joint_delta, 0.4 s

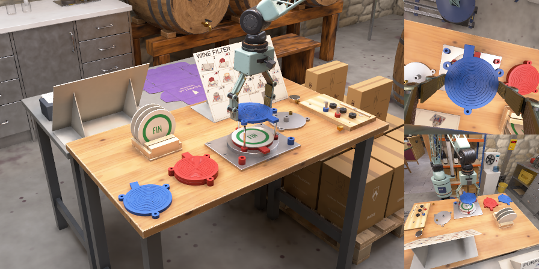R joints -25 32 96 1 52 21, 743 332 134, 0 2 -100, -5 100 2, 155. Torso joints 40. Camera -432 1355 899, 72 -49 -48, -57 -82 -2

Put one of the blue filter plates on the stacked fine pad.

R503499500486507543485
